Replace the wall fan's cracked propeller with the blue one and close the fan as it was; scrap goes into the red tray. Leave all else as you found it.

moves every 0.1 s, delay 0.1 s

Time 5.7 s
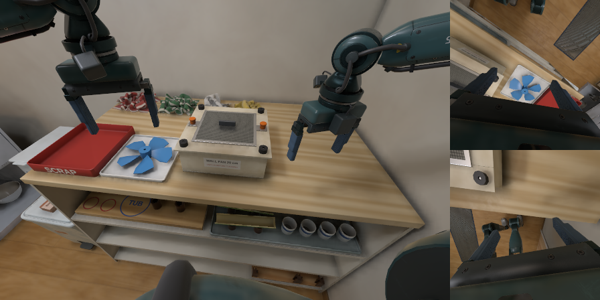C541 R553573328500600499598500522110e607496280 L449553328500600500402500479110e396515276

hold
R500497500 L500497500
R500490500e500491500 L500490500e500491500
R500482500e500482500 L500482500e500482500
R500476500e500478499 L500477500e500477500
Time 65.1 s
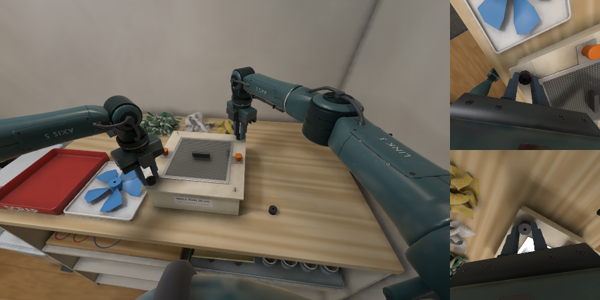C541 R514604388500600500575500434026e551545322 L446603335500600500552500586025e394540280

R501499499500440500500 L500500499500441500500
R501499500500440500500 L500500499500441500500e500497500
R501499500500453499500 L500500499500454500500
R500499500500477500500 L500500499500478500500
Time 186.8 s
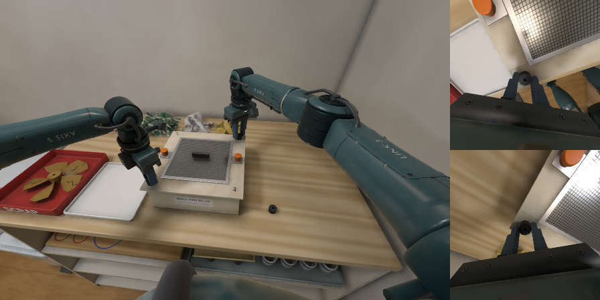C541 R513604389500600501409500459026e548546322 L446603335500600500557500418026e394543281

R499503499499559501500 L498503499500558501500
R499503499499559500500 L498503499500558501500
R499502499499558501500 L498503499500558501500
R499502499500558501500 L498502500499558501500
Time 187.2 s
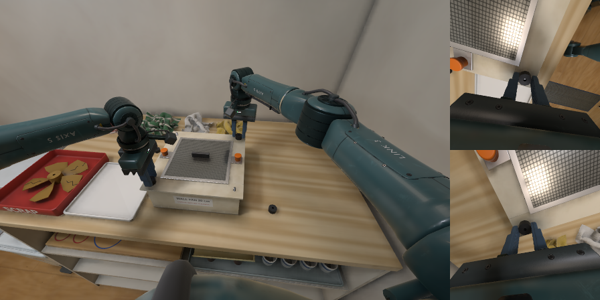C541 R513604389500600500410500543026e547546322 L446603335500600501474501403026e394543280

R499502499500558501500 L498502500499558501500
R499502499500558501500e503502500 L498502500500559501500e500497500
R499501499499558501500 L498501500500559501500
R499501499499558501500 L498501500499558501500
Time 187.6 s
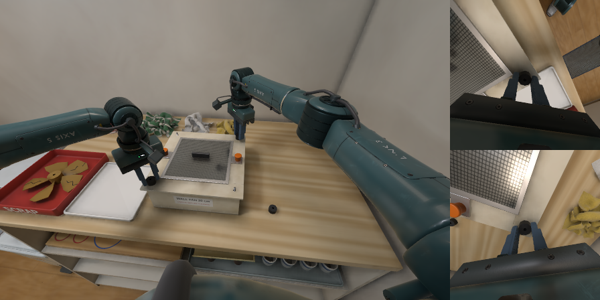C541 R514604389500600500475500597026e547546322 L446603335500600501409500458026e394543280

R499501499500558501500 L499501500499558501500
R499500499500558501500 L499501500500558501500
R499500499500554500500 L499500500500554501500
R499500500500534500500 L499500500500533501500
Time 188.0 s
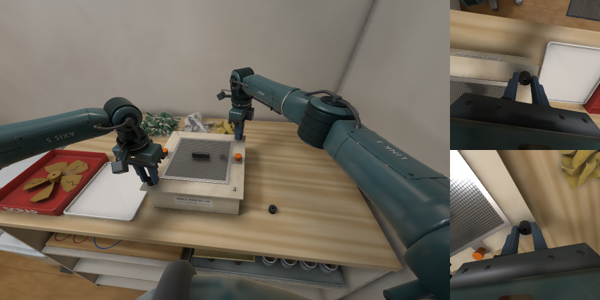C541 R514604389500600500556500583026e548546322 L446603334500600500408500540026e394543280

L499500500500512501500
R499500500500502500500
hold
R499500500500500500510 L500500500500500500511
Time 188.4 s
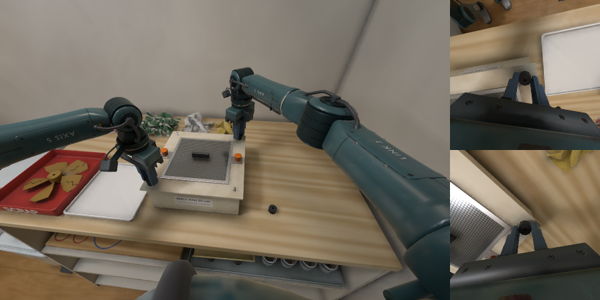C541 R514604389500600500565500576026e548546322 L446603335500600500413500550026e394543280

hold
hold
hold
hold
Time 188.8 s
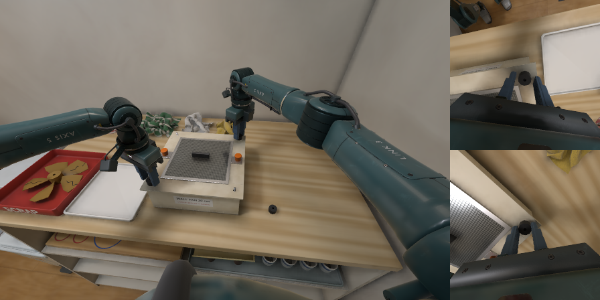C541 R514604389500600500565500576026e548546322 L446603335500600500413500550037e394543280

hold
hold
hold
R501500500500496500500 L500500500500495500500
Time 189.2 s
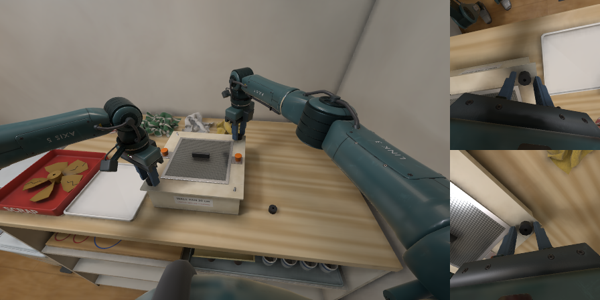C541 R513604389500600500565500576036e548546322 L446603335500600500413500550037e394543280

R500500500500475500500 L500500500500475500500
R500500500500453500500 L500500500500453500500
R500500500500443500500 L500500500500443500500
R501500500500440500500 L500500500500440500500e500498500
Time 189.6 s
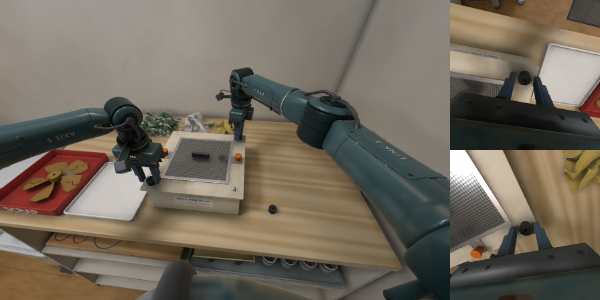C541 R513604389500600500512500599036e548546322 L446603335500600500400500493037e394543280

R501500500500440499500 L500500500500440500500
R500500500500441499500 L500500500501441500500
R500500500500441500500 L500501500501441500500
R500500500500440500500 L499500500500440500500
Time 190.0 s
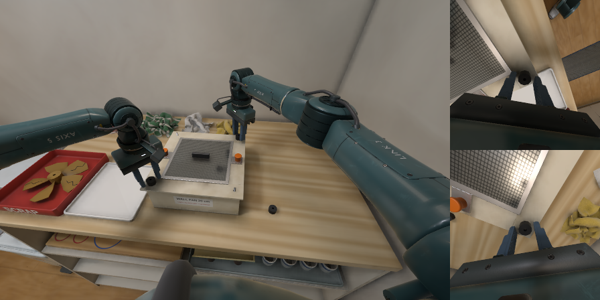C541 R513604389500600500430500571036e548546322 L446603335500600500443500418037e394543280

R500500500500440500500 L500500500500440500500e500498500
R500500500500440500500 L500500500500440500500
R500500500500441500500 L500499500501441500500
R500500500500441500500 L500500500501441500500
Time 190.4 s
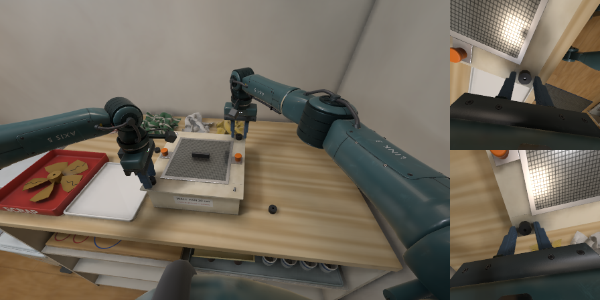C541 R514604389500600500401500489036e548546322 L446603335500600500529500404037e394543280

R500500500500440500500 L500500500500440500500
R500500500501440500500 L500500500500440499500e500497501
R500500500501441500500 L500500500501441500500
R500500500500441499500 L500499500501440500500
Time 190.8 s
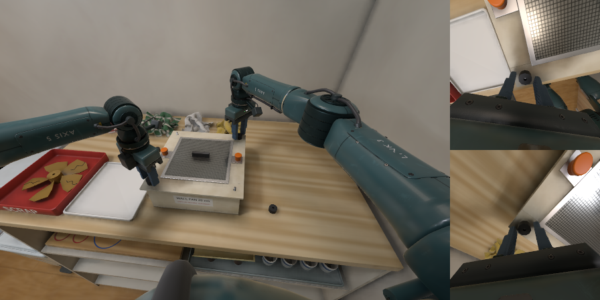C541 R513603389500600500447500415036e549545322 L446602335500600500593500463037e394541280

R500500501500440499500 L500499500500440500500
R500501500500440500500 L500501500500441500500
R500500500500440500500 L500500500501441500500
R500500500500441500500 L500500500501440500500
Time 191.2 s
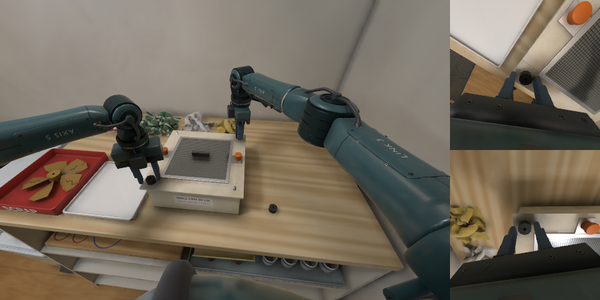C541 R513603389500600500533500406036e548545322 L446602335500600500587500550037e394542280

R500500500500441500500 L500500500500440500500
R500500500500444499464 L500500500500445500464
R500500500500465499500 L500500500500466500500
R500500500500488500500 L500500500500487500500
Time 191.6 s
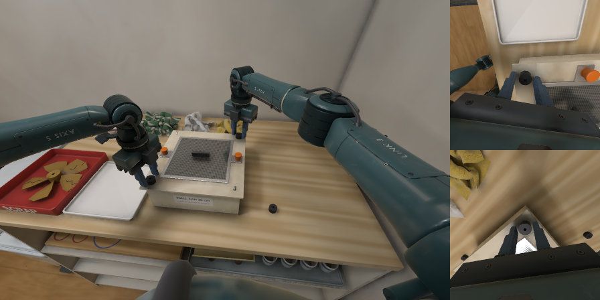C541 R513603389500600500588500453026e548545322 L446602335500600500530500595028e394542280

hold
hold
hold
R500500500500504500500 L500500500500505500500
R500500500500525500500 L500500499500526500500
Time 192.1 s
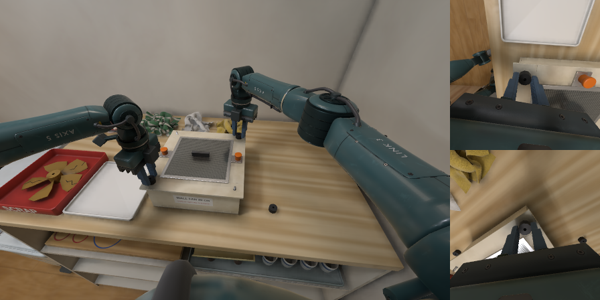C541 R514603389500600500589500454025e548545322 L446602335500600500528500596025e394542280

R500500500500547501500 L500500499500547500500
R500500500500557501500 L500500499499557500500e500497500
R500500500500560501500 L500500499499560500500
R500500500500560500500 L499500499499560500500
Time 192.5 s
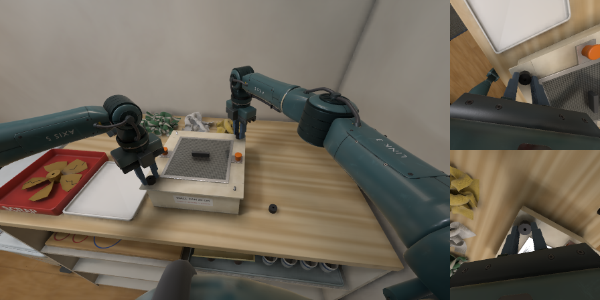C541 R514604389500600500539500408025e548545322 L446603335500600500583500556025e394543280

R500500500500559500500 L499500499499560501500
R500500500500559500500 L499500499500560501500
R500500499500560500500 L499500499500560501500
R500500499500560500500 L499500499499560501500
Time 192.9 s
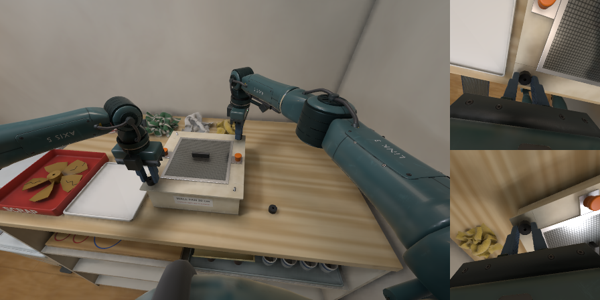C541 R513604389500600500452500412025e547546322 L446603335500600501595500469025e394543280

R500500499500560500500 L499500499499560501500
R500500499500560500500 L499500499500560501500
R500500499500560500500 L499500499500560501500
R500500499500559500500e501500500 L499500499500560501500e500496500
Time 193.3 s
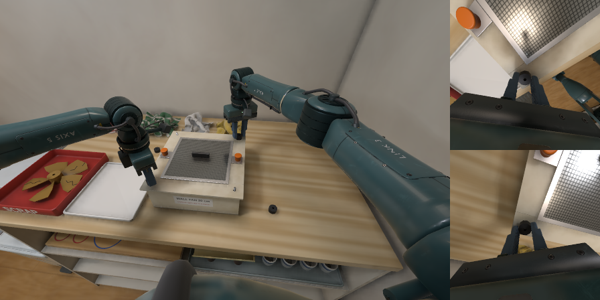C541 R514604389500600500401500483025e547546322 L446603335500600500535500406025e394543280

R500500499500559500500 L498500500500560501500
R499500499500560501500 L498500500500560501500
R499500499500560501500 L498500500500560501500
R499500499500559501500 L499500500500559501500
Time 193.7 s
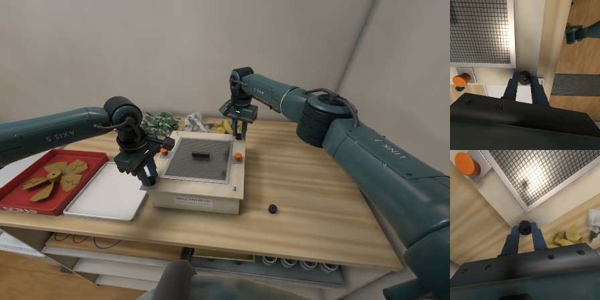C541 R514604389500600500426500567025e548546322 L446603335500600500448501414025e394542280

R499500499500559500500 L499500500500559501500
R499500499500560501500 L499500500499560501500
R499500499500560501500 L499500500499560501500
R499500499500559500500 L499500500500560501500
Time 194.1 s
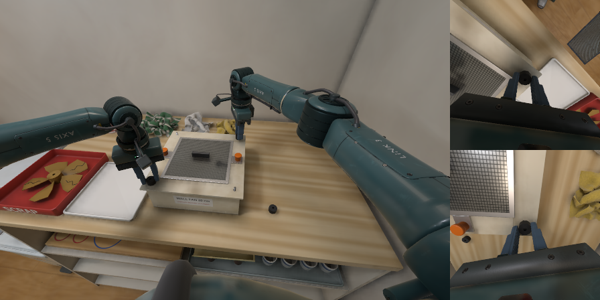C541 R514604389500600500506500600025e548546322 L446603335500600500401500487025e394543280

R499500500500555500500 L499500500500556501500
R499500500500535500500 L499500500500535501500
R499500500500513500500
hold
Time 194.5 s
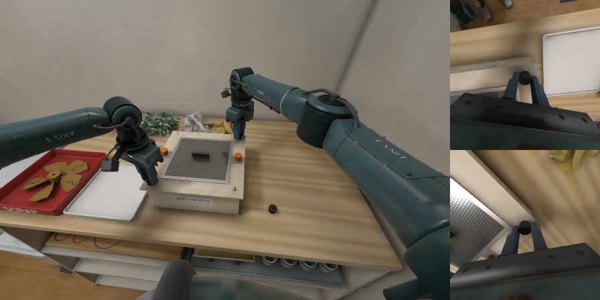C541 R514604389500600500565500576025e547546322 L446603335501600500413500549025e394543280

hold
R499500500500499500511 L499500500500500501511
hold
L500500500
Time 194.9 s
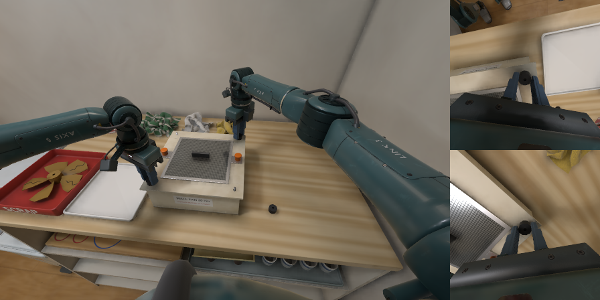C541 R513604389500600500565500576035e547546322 L446603335500600500413500549034e394543280

hold
R501500500500496500500 L501500500500496500500
R501500500500475500500 L500500500500475500500e500497500
R500500500500453500500 L500500500500453500500
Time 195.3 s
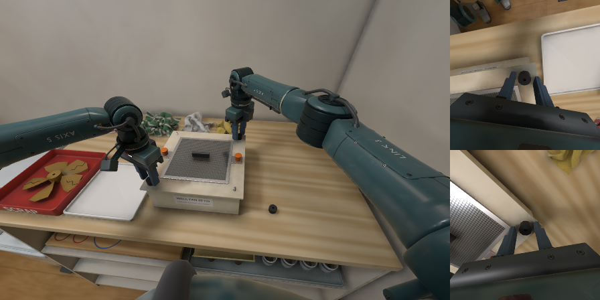C541 R513604389500600500559500581036e548546322 L446603335500600500410500543036e394542280

R500500500500443500500 L500500500500443500500
R500501500500441500500 L500500500501441500500
R500500500500440500500 L500500500501440500500
R500500500500440500500 L500500500501440499500
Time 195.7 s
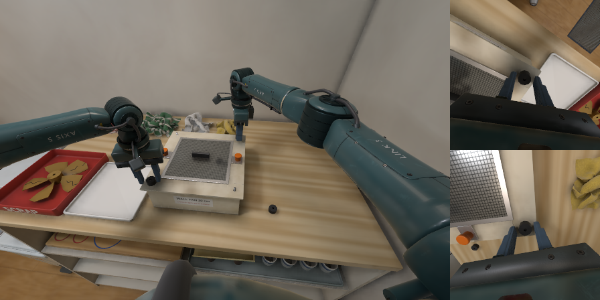C541 R513604389500600500478500598036e548546322 L446603335499600500408500460036e394543280

R500500500500441499500 L500500500500440499500e500497501
R500500500500441499500 L500500500500441500500
R500500500500440500500 L500500500500441500500
R500499500500440500500 L500500500501440500500
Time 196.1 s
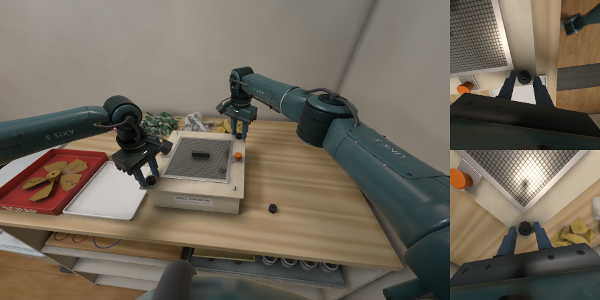C541 R514603389500600500410500544036e548545322 L446602335500600500474500404036e394541280

R500500500500441500500 L500500500501440500500
R500500500500441500500 L500500500500441500500
R500500500500440500500 L500500500500441500500
R500500500500440500500 L500500500501440500500
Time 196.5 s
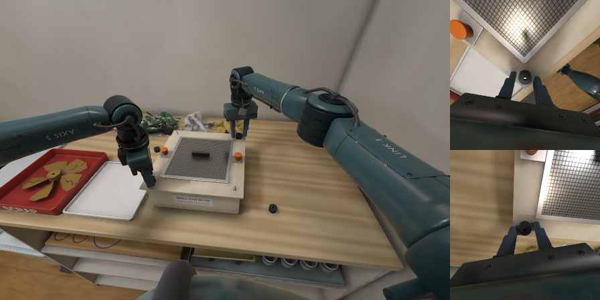C541 R514603389500600500410500457036e548545322 L446602335500600500559500419036e394542280

R500500500500440500500 L500500500501440500500
R500500500500441500500 L500500500500440500500
R500500501500441500500 L500500500500441500500e500496500
R500500501500440500500 L500500500501441500500
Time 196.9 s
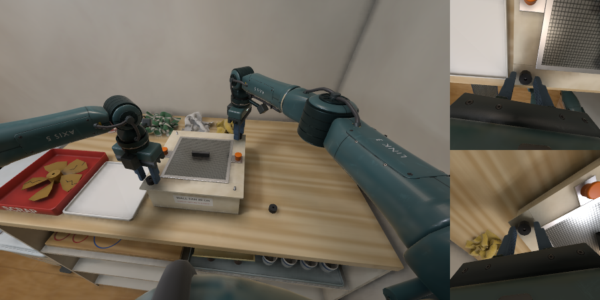C541 R514603389500600500477500403036e548545322 L446602335500600500600500497036e394542280

R500500500500440500500 L500500500501440500500
R500500499500441500500 L500500500500440499500
R500500500500441500500 L500500500500440500500
R500500500500444500464 L500500500500444500464
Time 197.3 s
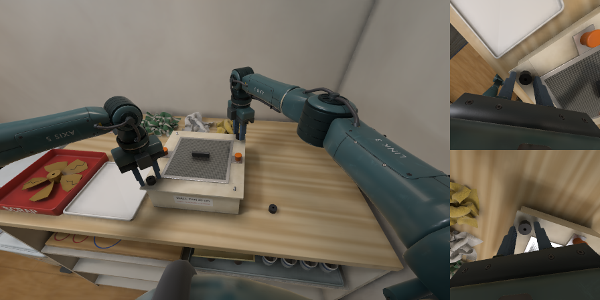C541 R513603389500600500562500422036e548545322 L446602335500600500565500576036e394542280

R500500500500465500500 L500500500500466500500
R500500500500488500500 L500500500500488500500
hold
R500500500500504500500 L500500499500504500500
